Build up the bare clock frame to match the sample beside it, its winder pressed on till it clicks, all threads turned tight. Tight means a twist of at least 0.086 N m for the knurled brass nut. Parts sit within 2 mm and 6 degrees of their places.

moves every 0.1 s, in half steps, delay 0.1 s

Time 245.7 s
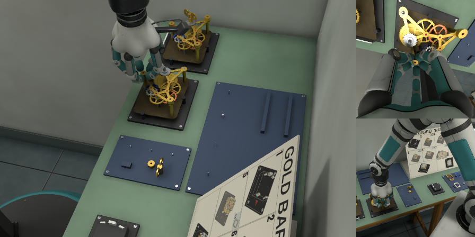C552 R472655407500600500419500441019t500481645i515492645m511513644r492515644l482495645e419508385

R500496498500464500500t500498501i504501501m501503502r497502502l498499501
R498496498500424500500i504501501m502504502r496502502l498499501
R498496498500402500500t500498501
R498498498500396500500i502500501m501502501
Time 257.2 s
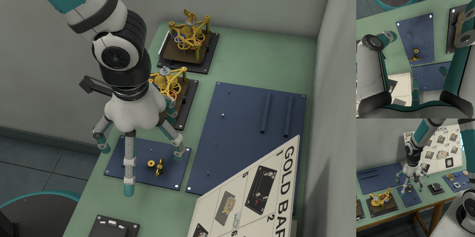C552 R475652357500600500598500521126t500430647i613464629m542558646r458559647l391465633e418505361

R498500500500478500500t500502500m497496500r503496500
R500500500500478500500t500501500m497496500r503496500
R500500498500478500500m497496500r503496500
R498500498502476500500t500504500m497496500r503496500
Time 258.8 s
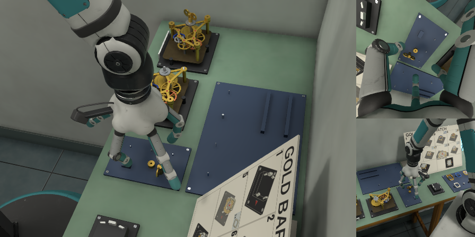C552 R476654356500600500561500579081t500453647i613464629m528539647r471540647l391465633e420506360

R498500500500476500500t500505500m497496500r503496500
R498500498500478500500t500506500m497496500r503496500
R500500498500478500500m497496500r503496500
R500500498500478500500t500505500m497496500r503496500
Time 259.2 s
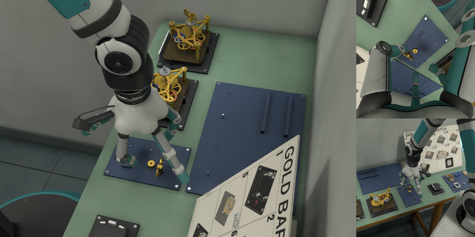C552 R476654356500600500547500588068t500460647i613464629m525535646r474535647l391465633e420506360

R498500500500478500500m497496500r503496500
R498500498500476500500t500505500m497496500r503496500
R500500498500476500500m497496500r503496500
R500500498500478500500t500506500m497496500r503496500
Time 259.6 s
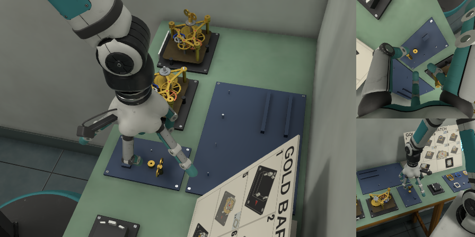C552 R476654356500600500530500595057t500466647i613464629m521530647r478531647l391465633e420507360

R498500500500478498500m497496500r503496500
R498506500500478498500t500505500m497496500r503496500
R500514498500482500500m497496500r503496500
R500526498500488500500m498496500r503496500
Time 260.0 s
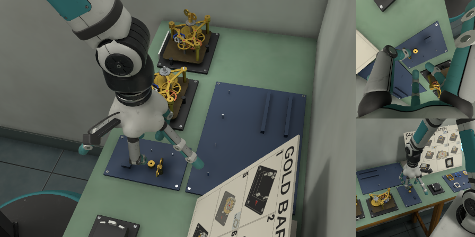C552 R476656356500600500514500599045t500472647i613464629m518525647r481526647l391465633e422508360

R498536500500492500500t500505498i498500502m498496499r503496499l497499497
R498534500t500500499i500499500m499499500r501498500l498499498
R498522498t500499500i500499500
R498510498i501500500
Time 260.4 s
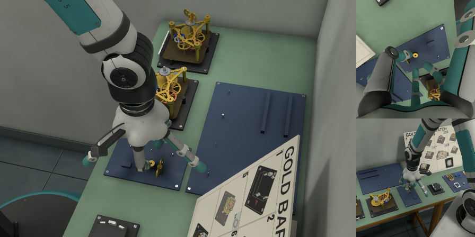C552 R477663356500600500509500600038t500474646i613463629m516522646r484522646l391465633e427511360

Rl496499496
hold
hold
R498500500t500501500m500499500r501499500
R498502500t500506498i499500500m497496498r503496498l497499497
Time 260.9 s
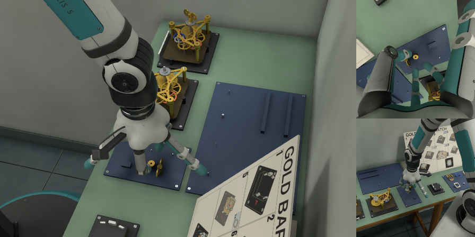C552 R477664356500600500509500600039t500473646i612464630m516523647r484522647l391465633e427512360

R498506500t500501500i501500499m499499500r501499500l496499496
R498508500t500503500m498497500r502497500
R498510500t500503501r502498501
R498510500m498497500r503497500
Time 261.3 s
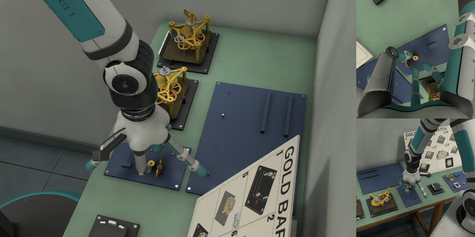C552 R476665356500600500509500600033t500476646i610464632m514520646r485520646l391465633e429513360

R498514500t500503500m498497500r503497500
R498516500t500505498i501499499m497496498r503496498l497499497
R500516500t500512494i499500501m494491495r506491495l500499500
R500514500t500500501i502499498m499499501r500499501l496498496
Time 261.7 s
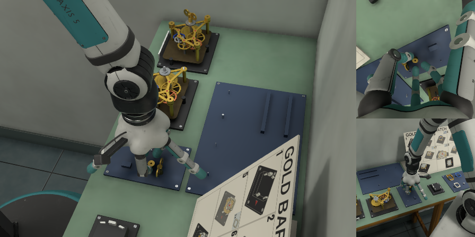C552 R476669356500600500509500600022t500482645i611464631m511516645r489516646l391465633e431515360

R498510500t500501500i501500499m500499500r501499500l497499497
R498506500t500494504i502499498m503504503r497503503l496499496
Rm501502501
Rt500497501
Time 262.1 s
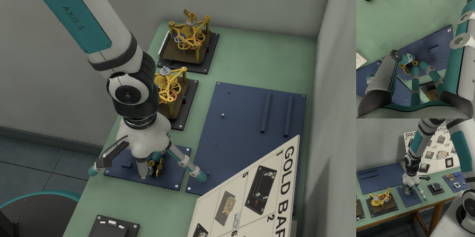C552 R476671356500600500509500600020t500483646i611464631m511515646r490514646l390464632e432516360

Ri501500499r499502500
Rt500498500
Rt500501500m500499500r501499500l497499497
Rt500504500m498497500r503497500
hold
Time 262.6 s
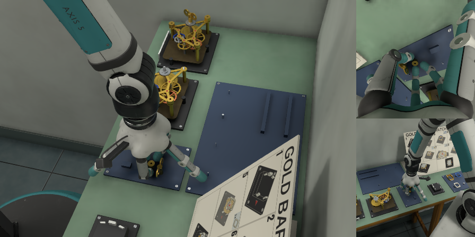C552 R476671356500600500509500600022t500481646i611464631m511515646r489515646l390464632e432516360

Rt500504500m498497500r503496500
Rt500504500m498497500
Rt500502499m499499499r501498499
Rt500505497i499500501m498497498r502496497l501500500
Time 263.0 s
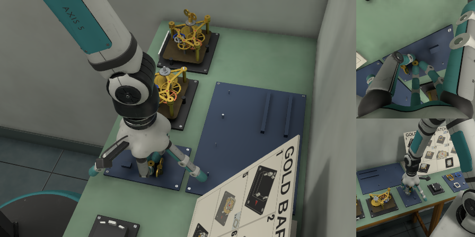C552 R477671356500600500509500600013t500486647i611464631m509512646r492512647l390464632e432516360

Ri495502504m498497498r503496497l504501504
Rt500505497i493502506m497497498r503495497l506502505
Ri494502505l505502504
Ri494502505l504501503
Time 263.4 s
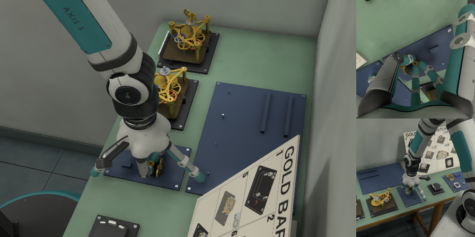C552 R476671356500600500509500600011t500487646i606466636m508511645r492512646l395466636e432517360

Rl504501503
hold
hold
R498494498
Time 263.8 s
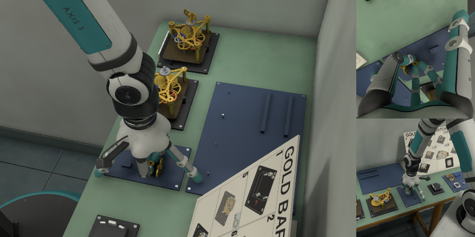C552 R476671356500600500509500600011t500487645i601467639m508511645r492511646l399467639e432517360

R498488498
R498482500
R498478500
R498474500
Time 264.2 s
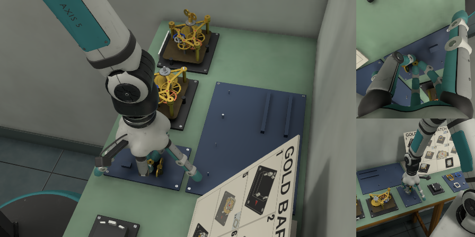C552 R476668356500600500509500600011t500487645i601467640m507511645r492511646l400467640e430514360

R498468500
R498450500
R500432502
R505432516500496500500
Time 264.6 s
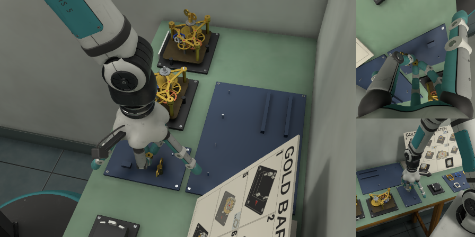C552 R476659356500600500509500600011t500487645i601467640m507511645r492511646l400467640e423508360

R512442535500494500500
R520460561500490500500
R526478582500486500500
R530488594500484500500
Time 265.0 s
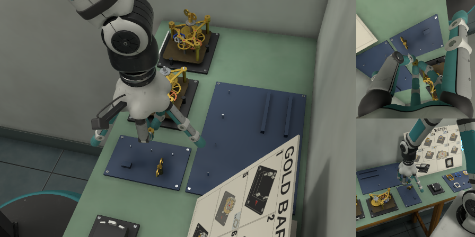C552 R480649367500600500503500600011t500487645i601467640m507511645r492511646l400467640e418505367

R531490598502482500500
R531490598502482500500
R532490596502484500500
R532490596502484500500
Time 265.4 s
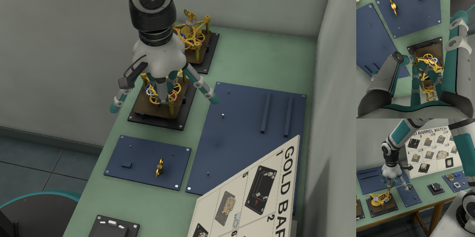C552 R487647388500600499490501599011t500487645i601467640m507511645r492511646l400467640e421508376

R530492594502484500500
R526504582502486500500
R520516563500488500500
R512526537
